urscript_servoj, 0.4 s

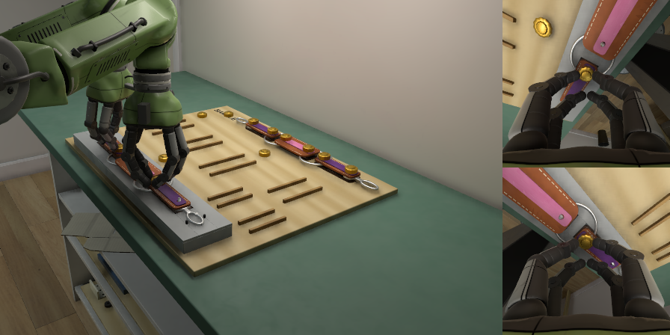R joints -26 -48 66 81 128 134 -160, 301 -102 68, -8 -8 -99, 72 -69 0, 19, tips 18 -18 146, 18 17 146, -18 8 147, -18 -9 147. L joints -28 -19 17 115 103 162 161, 305 96 69, -5 11 -99, -90 -45 0, 17, tips 18 16 147, 18 -17 146, -18 -7 147, -18 9 147. Torso joints 779. Base. Camera -7 -791 442, 54 72 -43, 81 -59 2
servoj([-0.4502, -0.8434, 1.1555, 1.4205, 2.2358, 2.3344, -2.8012]) # right
rq_move(216) # right
set_thumb([0.018, -0.018, 0.146]) # right
set_index([0.018, 0.017, 0.146]) # right
set_middle([-0.018, 0.008, 0.147]) # right
set_ring([-0.018, -0.009, 0.147]) # right
servoj([-0.4949, -0.3359, 0.2886, 2.0048, 1.8017, 2.8238, 2.8039]) # left
rq_move(221) # left
set_thumb([0.018, 0.016, 0.147]) # left
set_index([0.018, -0.017, 0.146]) # left
set_middle([-0.018, -0.007, 0.147]) # left
set_ring([-0.018, 0.009, 0.147]) # left
set_torso([0.779])
set_base([0.000, 0.000, 0.0000])

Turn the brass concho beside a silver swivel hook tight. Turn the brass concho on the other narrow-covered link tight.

servoj([-0.4444, -0.8337, 1.1388, 1.4321, 2.2372, 2.3493, -2.7139]) # right
rq_move(246) # right
set_thumb([0.018, -0.012, 0.144]) # right
set_index([0.018, 0.008, 0.143]) # right
set_middle([-0.018, -0.001, 0.143]) # right
set_ring([-0.018, 0.000, 0.143]) # right
servoj([-0.5013, -0.3429, 0.3081, 1.9888, 1.8021, 2.8069, 2.7168]) # left
rq_move(255) # left
set_thumb([0.018, 0.007, 0.145]) # left
set_index([0.018, -0.008, 0.143]) # left
set_middle([-0.018, 0.002, 0.143]) # left
set_ring([-0.018, -0.001, 0.143]) # left
set_base([0.000, 0.000, 0.0001])
